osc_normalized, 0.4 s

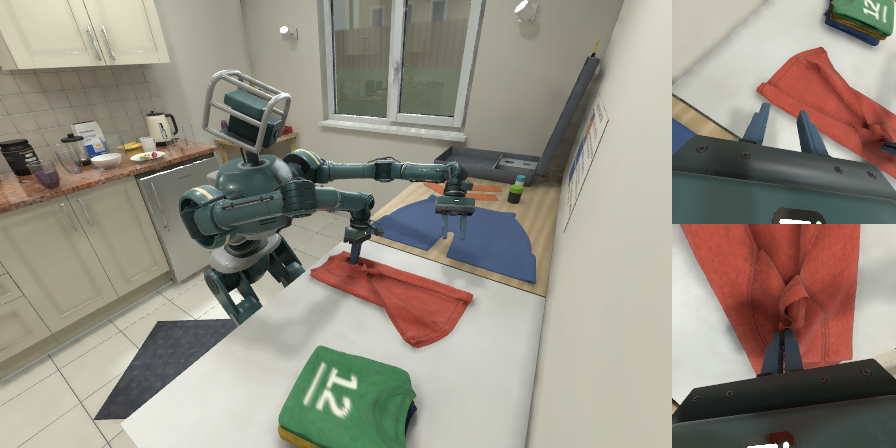R 347 104 835, 0 -26 -96, 2 -96 26, 4. L 630 228 962, 27 -64 -72, -92 -38 0, 39. Base. Camera 797 -615 1460, -51 70 -49, 82 57 -3

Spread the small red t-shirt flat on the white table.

[0.012, -0.018, -0.007, 0.000, 0.000, 0.000, 0.89, 0.000, 0.000, 0.000, 0.000, 0.000, 0.000, 0.30, 0.000, 0.000, 0.000]
